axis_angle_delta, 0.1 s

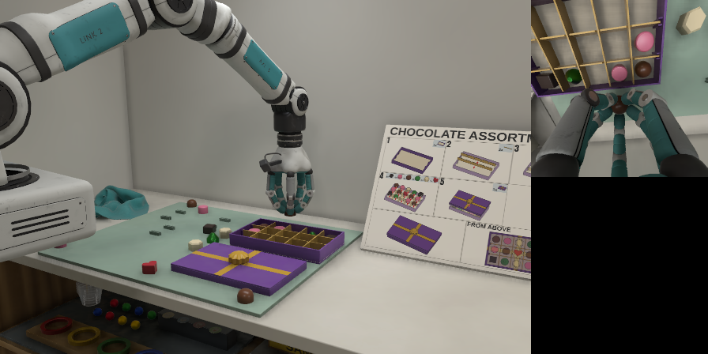R 738 2 72, 0 0 -100, 77 63 0, 21, tips 0 -18 147, 18 -6 147, 11 15 147, -11 15 147, -18 -6 146. Base. Camera -185 -714 401, 74 64 -21, 65 -76 -1

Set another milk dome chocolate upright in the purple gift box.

position: -4.9 -0.5 0.1; rotation: 0.06 1.00 0.00 0.2; gripper: 0.6; thumb: 0.0 0.8 -0.4; index: -1.1 0.4 -0.6; middle: -0.7 -1.0 -0.7; ring: 0.7 -1.0 -0.6; little: 1.0 0.3 -0.5
base: 0.0 0.0 0.0
